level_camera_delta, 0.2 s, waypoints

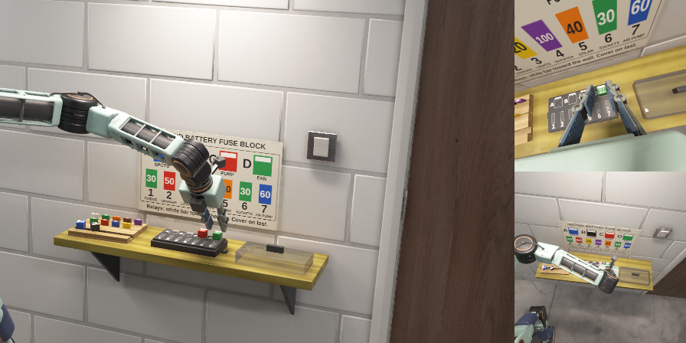R -75 543 1660, 20 75 63, 95 0 -31, 29. Base. Camera 1355, 1 23 97, 100 -6 0

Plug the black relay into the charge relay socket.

R488486503500509502499 B500500500
